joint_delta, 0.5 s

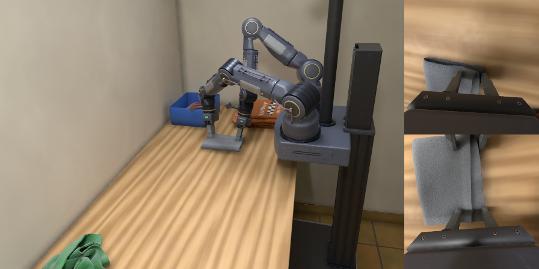R joints -12 57 -3 125 -124 18 131, 380 -96 26, 20 8 -98, 6 -100 -7, 46. L joints -26 88 8 47 -32 70 51, 524 -93 24, -11 16 -98, 6 -98 -17, 46. Torso joints 575. Base. Camera -42 1522 809, 33 -85 -41, -94 -33 -5

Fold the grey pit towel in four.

R443504465497561497477499 L544455538578494422490501 T498 B500500500
